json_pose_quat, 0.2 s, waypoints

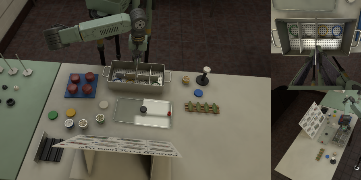R 375 264 135, 0 0 -100, 29 -96 0, 2. Base. Camera 1063 543 933, -53 -22 -82, -39 92 0
{"arm": {"position": [0.375, 0.264, 0.135], "rotation": [0.000, 0.989, 0.147, 0.000], "gripper": 0.002}, "base": [0.000, 0.000, 0.000]}

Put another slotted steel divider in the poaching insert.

{"arm": {"position": [0.374, 0.265, 0.118], "rotation": [0.000, 0.990, 0.143, 0.000], "gripper": 0.000}}
